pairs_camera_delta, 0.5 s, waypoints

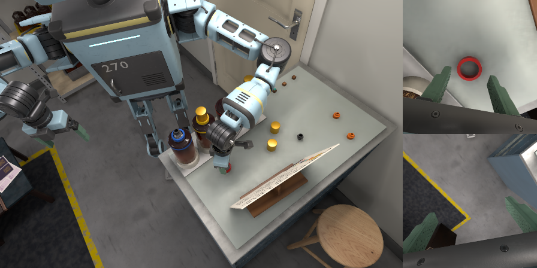R -424 21 790, 14 51 85, 98 -18 -5, 110. L 87 109 925, 13 51 85, -21 85 -48, 59. Base. Camera 910, -14 -51 -85

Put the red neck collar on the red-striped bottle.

R: position x=+0 y=+0 z=+0 | L: position x=+1 y=+4 z=+7 rotation rx=-0.1 ry=+0.1 rz=+0.0 | base forward=+0 left=+0 turn_left=+0.0
